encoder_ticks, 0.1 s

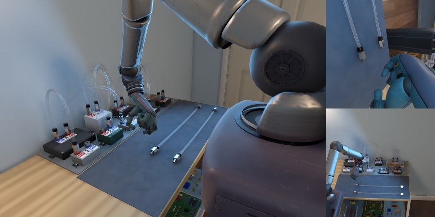R joints 11 61 -18 81 23 80 112, 461 -109 96, 8 62 -78, -93 -23 -28, 16, tips 17 25 107, 17 69 108, 6 44 74, -10 40 66, -21 39 59. Torso joints 756. Base. Camera 81 360 451, 46 -79 -40, -87 -49 -3
2170,2740,1841,2973,2307,2953,3321,16,17,25,107,17,69,108,6,44,74,-10,40,66,-21,39,59,756,0,0,2048

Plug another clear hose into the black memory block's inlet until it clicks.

2246,2788,1849,2932,2334,3057,3318,16,17,25,107,17,69,108,6,44,74,-10,40,66,-21,39,59,756,0,0,2048
